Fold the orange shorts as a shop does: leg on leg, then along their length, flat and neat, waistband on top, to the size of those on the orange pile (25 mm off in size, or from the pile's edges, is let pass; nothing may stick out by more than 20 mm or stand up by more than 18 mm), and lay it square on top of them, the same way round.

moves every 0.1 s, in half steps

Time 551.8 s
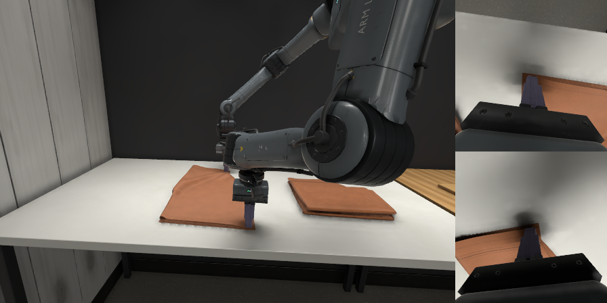C515 R500594509500600500599500488000e552471514 L516594395500600500401500512000e538515317

hold
hold
hold
R504496500 L504496500
R504486500 L504486500
R502476500 L502474500
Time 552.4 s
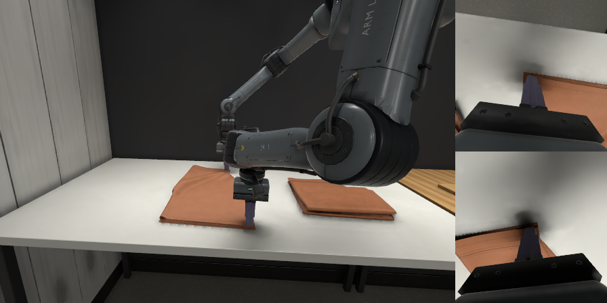C515 R500591508500600500599500488000e553470515 L517592395500600500401500512000e540516317

R500464500 L500464502
R498452502 L500454502
R500448502e511464521 L500448502
R502450500 L500450500
R500456500 L500458498
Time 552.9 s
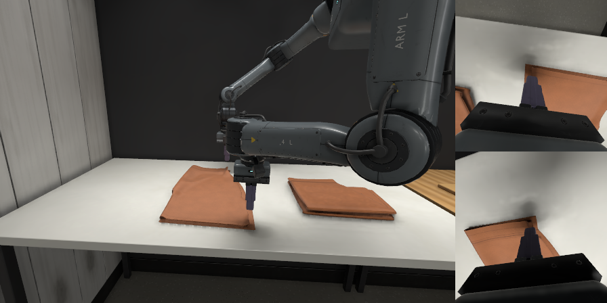C515 R500578509500600500599500488000e556462520 L517579395500600501401500512000e556517325

R500474500 L500476498
R500492500
L498498498
hold
hold
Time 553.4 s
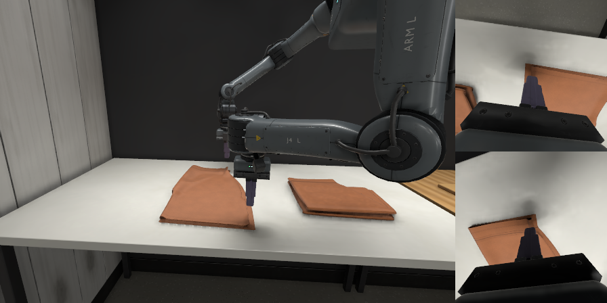C515 R500576509500600500599500488000e556461521 L517577394500600500401500512000e562517329

hold
hold
R495500484500502500510 L488500501500502500510
R490498467 L474498503e496502508
R483498453500504500500 L462496504500504500500
R481496447500506500517 L454496503500506500517
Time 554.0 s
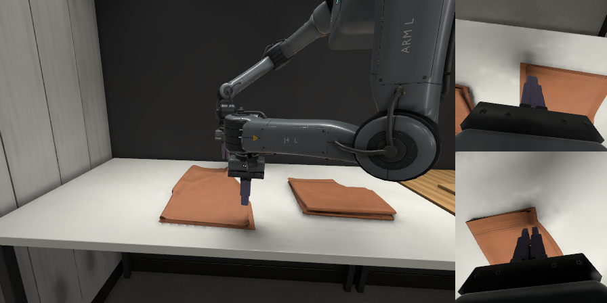C515 R498576502500600500599500486010e554462520 L512577395500600500401500514000e561517331

R481496439500506500500 L448496505500506500500
R478496431500506500508 L444496505500506500512
R478496425500506500500 L440494505500506500500
R476496423500508500509 L436494506500506502509e465498522
R476496421500508500500e460510468 L434494506500508502500e461498518
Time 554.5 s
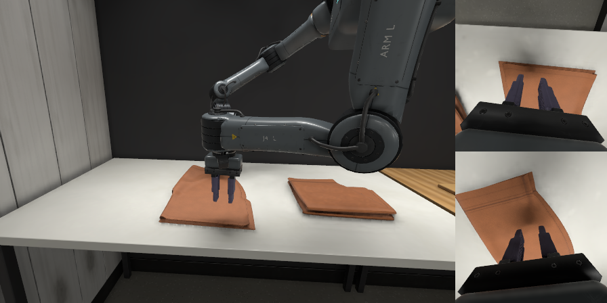C515 R492575483500600500598500480034e547466513 L496575396500600500402500520034e553517340

R475496419500506500508e460510466 L434494504500508500508
R473494419500508500500e460512462 L434494508500508500500
R476494421500508500508e462514460 L436494508500506502508
R476496425500506500500e464512460 L438494503500506502500
R480496429498506500506 L444494503500506500506
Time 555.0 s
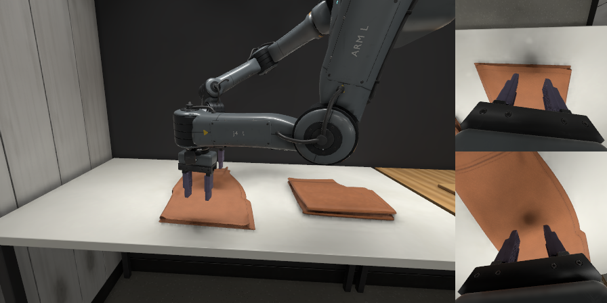C515 R486574461500600500596500474050e536469502 L478574397500600500404500527050e540516345

R480496437500506500500 L448494505500506500500
R481496445500506500504 L454496507500506500504
R483496453500504500500 L460496502500504500500
R490498463500504500500 L470498502500502500500
R495500478 L484498501
